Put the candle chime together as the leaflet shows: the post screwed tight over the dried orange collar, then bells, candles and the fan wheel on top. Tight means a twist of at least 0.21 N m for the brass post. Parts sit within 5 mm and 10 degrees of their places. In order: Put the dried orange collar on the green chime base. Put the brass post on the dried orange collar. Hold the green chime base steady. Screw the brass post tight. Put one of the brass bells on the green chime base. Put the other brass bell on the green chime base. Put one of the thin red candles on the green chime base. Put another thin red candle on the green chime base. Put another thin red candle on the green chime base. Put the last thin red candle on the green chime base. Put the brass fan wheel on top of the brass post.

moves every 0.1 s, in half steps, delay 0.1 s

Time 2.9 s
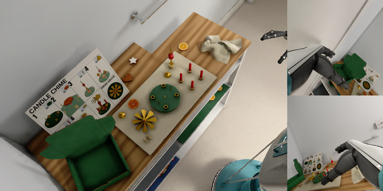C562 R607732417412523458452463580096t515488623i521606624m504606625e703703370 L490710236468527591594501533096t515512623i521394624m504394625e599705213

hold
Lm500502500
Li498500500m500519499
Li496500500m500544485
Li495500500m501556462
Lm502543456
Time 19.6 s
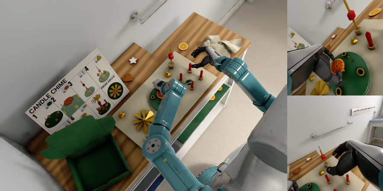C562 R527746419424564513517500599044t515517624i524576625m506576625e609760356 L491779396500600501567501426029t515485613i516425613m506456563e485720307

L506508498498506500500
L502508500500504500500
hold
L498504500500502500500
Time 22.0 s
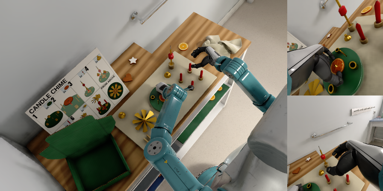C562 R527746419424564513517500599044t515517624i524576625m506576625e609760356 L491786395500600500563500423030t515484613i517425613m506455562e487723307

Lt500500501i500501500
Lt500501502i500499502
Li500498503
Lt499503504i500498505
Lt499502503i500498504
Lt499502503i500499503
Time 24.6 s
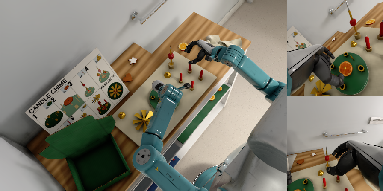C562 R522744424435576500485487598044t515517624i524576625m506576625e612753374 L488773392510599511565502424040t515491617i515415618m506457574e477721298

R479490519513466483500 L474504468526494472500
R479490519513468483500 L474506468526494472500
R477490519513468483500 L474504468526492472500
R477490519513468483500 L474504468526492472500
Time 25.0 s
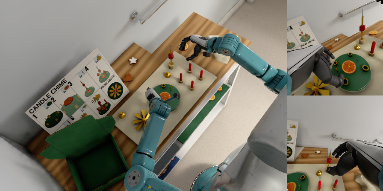C562 R517742429448585491457482588044t515517624i524576625m506576625e611743388 L483774385530590532570502429040t515491617i515415618m506457574e469729279

R479492519511466483500 L474506470526492472500e488518433
R479492519511466483500 L476508469526494472500
R477492517513468483500 L476506471526494474500
R477490517513468483500 L478506473523494479500
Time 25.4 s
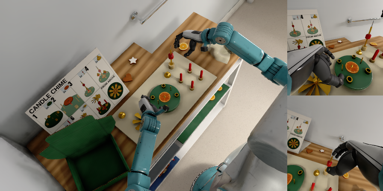C562 R514741432460591488437482575044t515517624i524576625m506576625e607737394 L479774380543577548574501433040t515491617i515415618m506457574e468731268

R479490517513468483500 L483504477519494481500
R479490517513468483500 L487504485513496487500
R477492517513468481500 L494504492507498492500
R477492517513468481500
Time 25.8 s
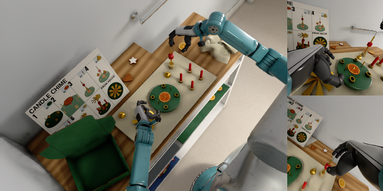C562 R509739436476597490417485554044t515517624i524576625m506576625e598725400 L475774376550562560577500436040t515491617i515415618m506457574e468735259

R477492517513466483500 L498500498
R477492517513466483500
R479492515511468483500 L500500500
R481494513511474485500
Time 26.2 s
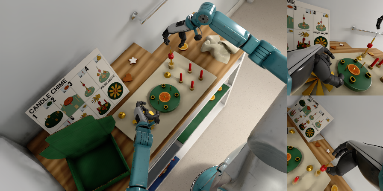C562 R505738440489599494406492534044t515517624i524576625m506576625e591718402 L475774376551561561577500436040t515491617i515415618m506457574e468735259

R485494511509478487500
R488496507507484492500
R494496504504490496500
R498498502502496498500
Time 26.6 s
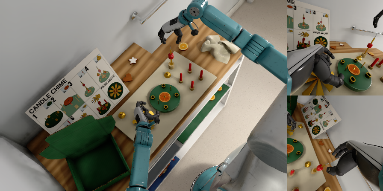C562 R502737442499600499401499517044t515517624i524576625m506576625e583709402 L475774376551561561577500436040t515491617i515415618m506457574e468735259

hold
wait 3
Lt500501501i500499501
Lt501505504i500494505
Lt501511507i500487507
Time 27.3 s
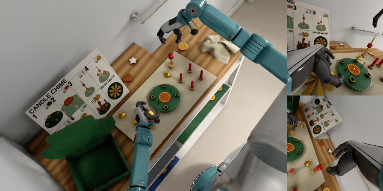C562 R502737442500600500401500515044t515517624i524576625m506576625e582708402 L475774376551561561577500436041t515492617i515415618m506457574e468735259

Lt499516506i500483505
Lt500515502i501487501
Lt502509500
Lt500505499
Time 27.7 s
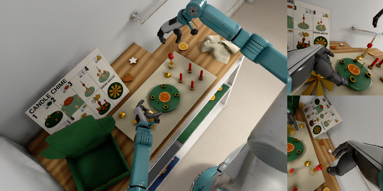C562 R502737442500600500401500515044t515517624i524576625m506576625e582708402 L475774376551561561577500436066t515508624i515396624m506457574e468735259

hold
hold
hold
R498516500 Lt499495501i499505500
R498536500 Lt500489501i500510500
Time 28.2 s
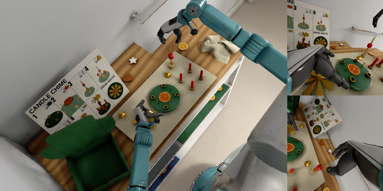C562 R502737442500600500401500515044t515517624i524576625m506576625e582709402 L475774376551561561577500436069t515512623i516399625m506457574e468735259

R500560500 Lt500488501i500509500
R500574500 Lt500487500
R500576500 Lt500488500i500506499
R498570500 Lt500487500i500510500
